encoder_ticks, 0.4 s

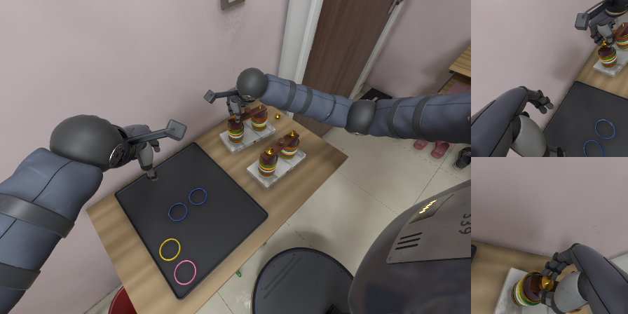R joints 45 14 -45 88 7 -96 63, 622 -111 133, 0 0 -100, 91 -41 0, 19, tips 13 29 124, 23 63 125, 6 62 125, -10 43 56, -22 42 51. L joints 92 59 -93 114 70 -57 36, 540 199 253, 0 0 -100, -90 43 0, 64, tips 15 -7 124, 24 -86 126, 6 -86 126, -10 -40 66, -21 -38 59. Torso joints 750. Base. Camera 209 222 645, 45 -35 -82, -65 -76 -3
2560,2204,1532,3051,2125,959,2765,19,13,29,124,23,63,125,6,62,125,-10,43,56,-22,42,51,3090,2723,995,3344,2842,1400,2454,64,15,-7,124,24,-86,126,6,-86,126,-10,-40,66,-21,-38,59,750,0,0,2048

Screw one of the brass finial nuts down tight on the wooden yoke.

2566,2308,1527,3086,2350,1157,2445,27,13,25,124,23,67,125,6,66,125,-10,44,56,-21,41,51,3088,2723,994,3344,2840,1402,2455,64,14,-7,124,23,-86,126,6,-86,126,-10,-40,65,-20,-39,58,752,0,0,2048
